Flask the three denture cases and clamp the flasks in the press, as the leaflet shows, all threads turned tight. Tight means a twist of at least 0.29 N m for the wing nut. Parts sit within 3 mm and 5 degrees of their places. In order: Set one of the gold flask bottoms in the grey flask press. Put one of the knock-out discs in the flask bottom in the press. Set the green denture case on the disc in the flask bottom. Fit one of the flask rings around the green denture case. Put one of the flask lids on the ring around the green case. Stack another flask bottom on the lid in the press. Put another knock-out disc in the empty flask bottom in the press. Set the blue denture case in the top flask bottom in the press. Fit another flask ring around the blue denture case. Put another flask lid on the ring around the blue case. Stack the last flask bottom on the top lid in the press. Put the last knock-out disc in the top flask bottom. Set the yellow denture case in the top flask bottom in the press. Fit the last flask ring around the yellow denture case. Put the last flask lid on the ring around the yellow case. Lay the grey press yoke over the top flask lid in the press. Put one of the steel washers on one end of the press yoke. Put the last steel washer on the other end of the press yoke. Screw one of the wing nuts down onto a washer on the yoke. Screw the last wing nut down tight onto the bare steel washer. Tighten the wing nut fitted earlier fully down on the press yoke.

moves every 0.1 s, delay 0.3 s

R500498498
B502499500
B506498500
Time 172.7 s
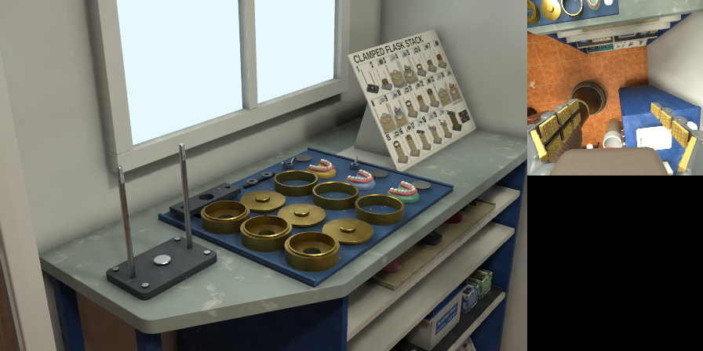C522 R651552492500600499573501568132e639412415

B511495500
B517492500
B523490500
B527489500
B531487500
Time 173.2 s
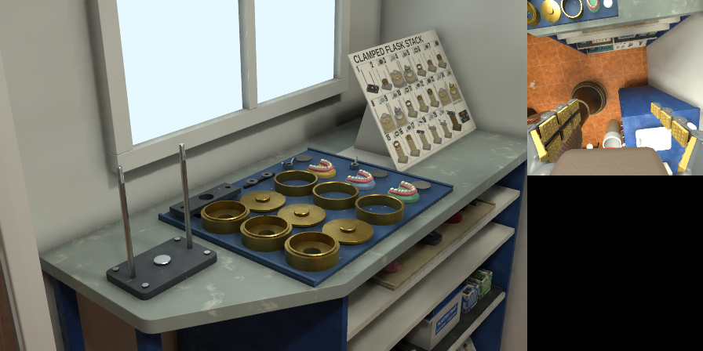C522 R649552497500600499573501568132e637412421

B535485500
B538483501
B540482501
B542482500
B542482500
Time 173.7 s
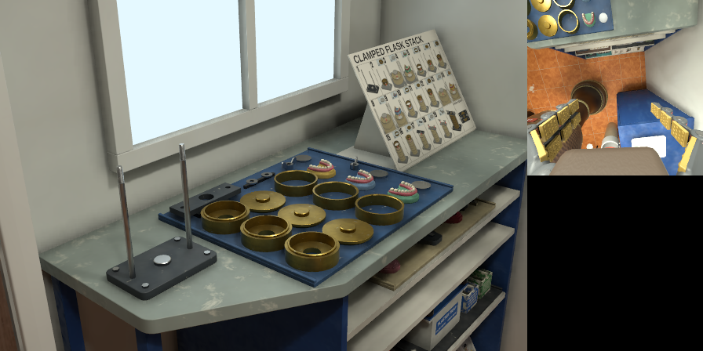C522 R642552515500600499573501568132e630412438

B541483500
R500498497 B539483500
B537484500
B535485501
B531487500
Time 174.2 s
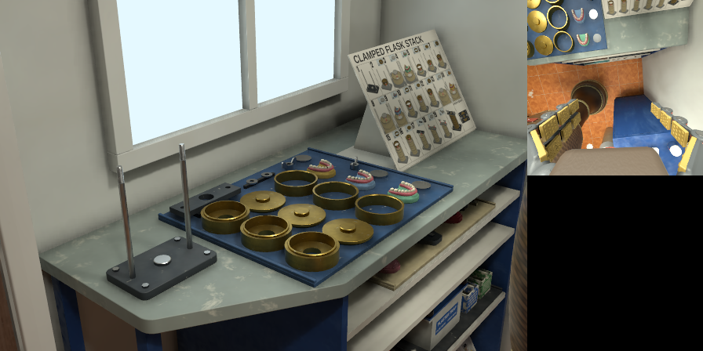C522 R634552538500600499573501568132e622412460

B527489500
B522491500
B516493500
B510495500
B505498500
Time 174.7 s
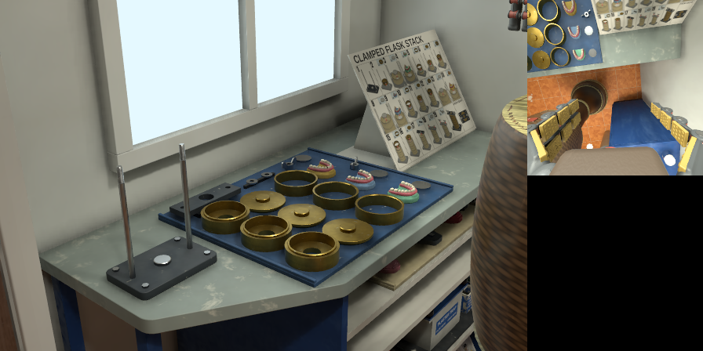C522 R628552554500600499573501568132e616412476

hold
hold
hold
hold
R492503497500500500475
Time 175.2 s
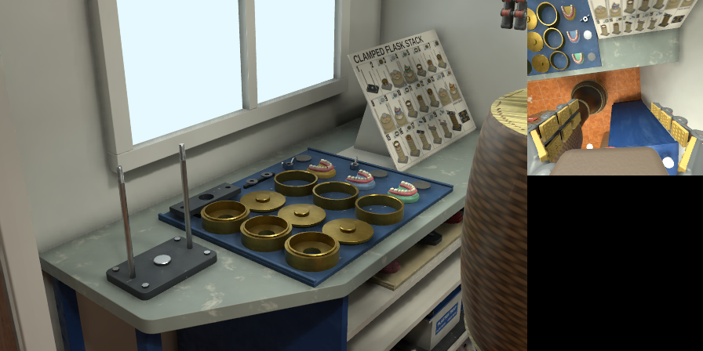C522 R627552556500600499573501568132e615412479

R483507492500501500500
R471512486500503500500
R462516482501504500500
R456519479501504500500
R455520479500505501500
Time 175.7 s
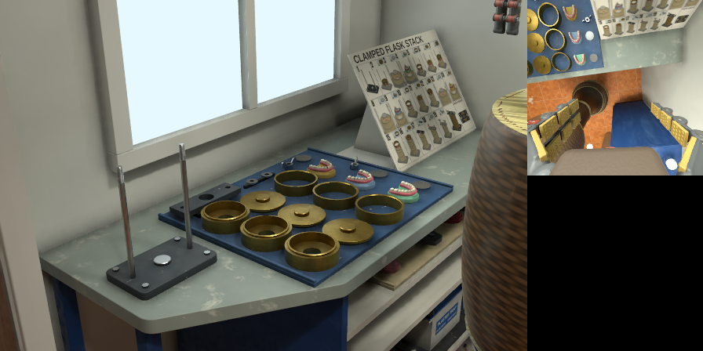C522 R620556554500600499574501567132e612412480

R455521480500505502500
R456522480500505501500
R455521480500506501500
R454520479500506501500
R454520479500506502500
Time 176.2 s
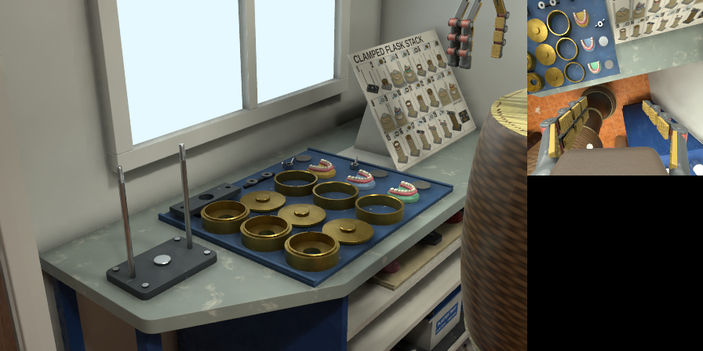C522 R595568545501600499580500559107e602415481

R455521479500506502500
R455521480500507501500
R454521480500507501500
R454520480500506502500
R454520480500506502500
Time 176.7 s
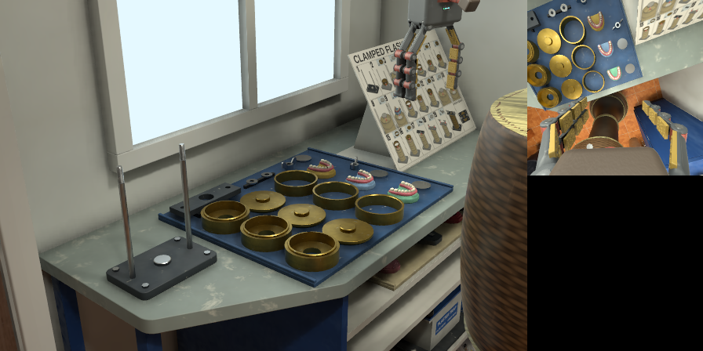C522 R570580535501600499587499549107e588420485

R455521480500507501500
R455521480500507501500
R454521480500506501500
R454520481500506502500
R455521480500506502500
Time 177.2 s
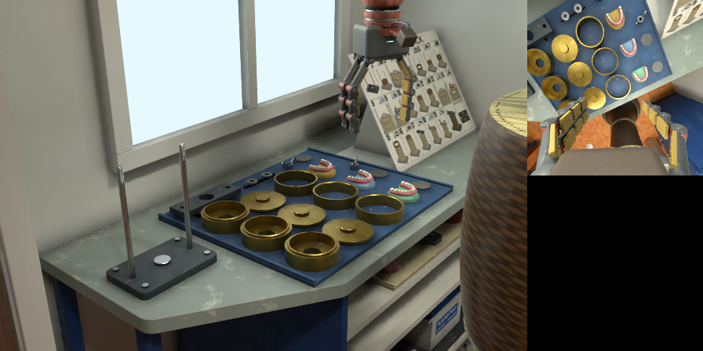C522 R545592525501600499593499538107e570428487

R455521480500506502500
R455521481500506501500
R455521481500506501500
R456523482500506502500
R458525483500505502500
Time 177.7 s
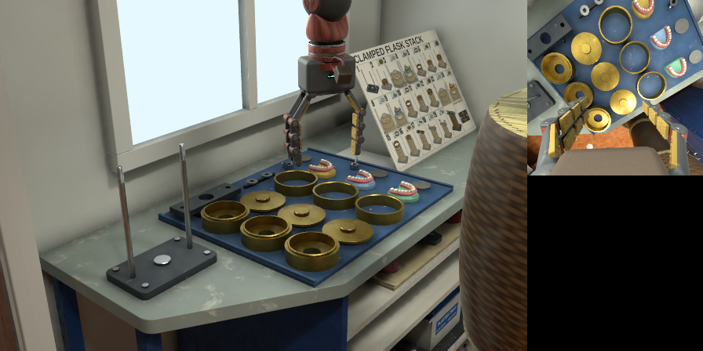C522 R520604516501600500596499527107e551439485

R463528485499504501500
R469530487499504501500
R480526492500503502500
R491518497
R499508499
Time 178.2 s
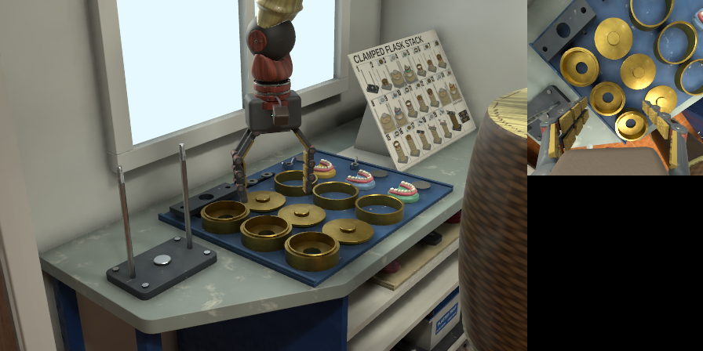C522 R498619508502600500598498517107e534454482

hold
hold
hold
hold
hold
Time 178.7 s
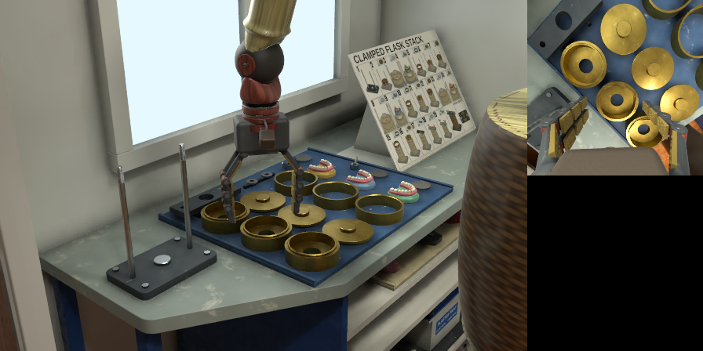C522 R496624507500600500599500517107e531458482

R501498501
R502497501
hold
hold
hold
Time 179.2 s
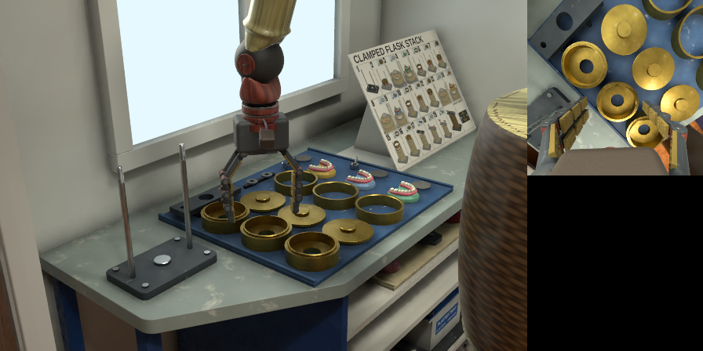C522 R496624507500600500599500517107e531458483

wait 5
R502498499
hold
R502498500
hold
hold
R503503499
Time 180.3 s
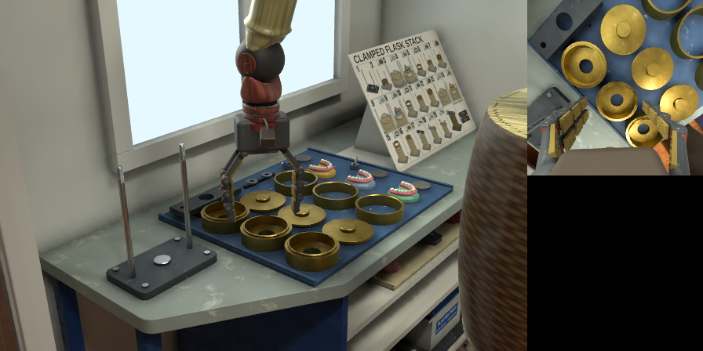C522 R496624507500600500599500517107e532458483

R505509498
R505515498
R503517499
R502514499
R501509500500500500500
hold
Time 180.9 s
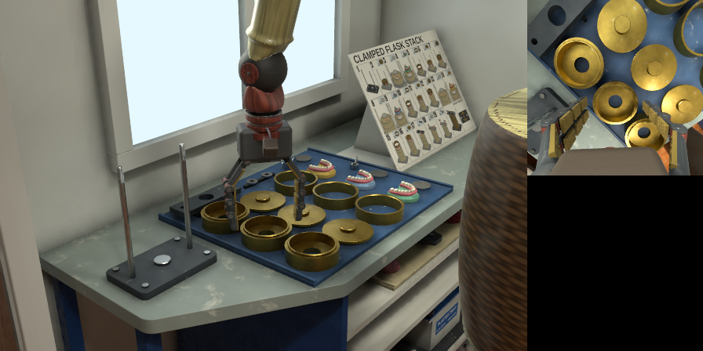C522 R497630506500600500599500517107e530463484

hold
R502498500500500500460
R502498500500500500460
R501498500500500500460
hold
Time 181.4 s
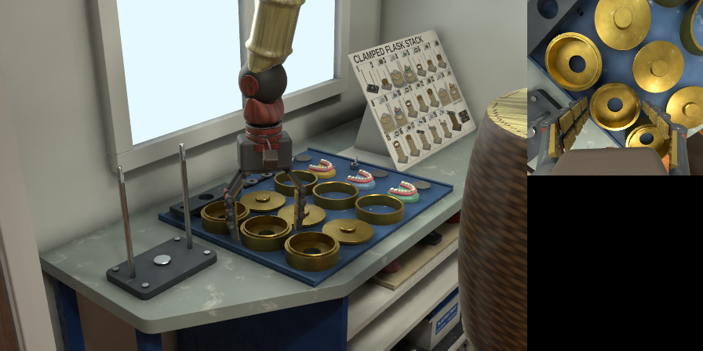C522 R497633506500600500599500517107e529465484

hold
R501499500500500501460
R502499500500500500460
R502499500500500500490
R502499500500501500490
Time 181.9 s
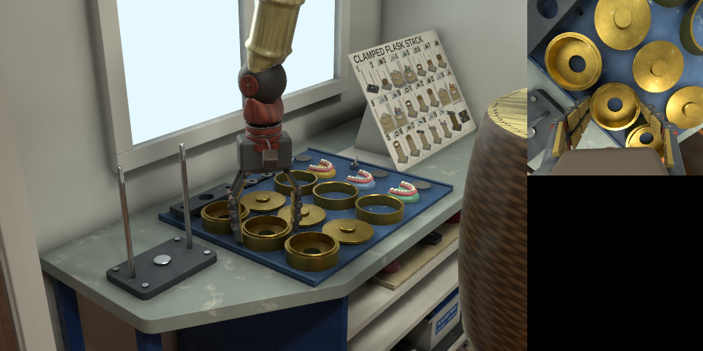C522 R497633506500600500599500517094e529465484

R502499500500500500490
R502497500500500500500
R502491500
R501481500
R497464499
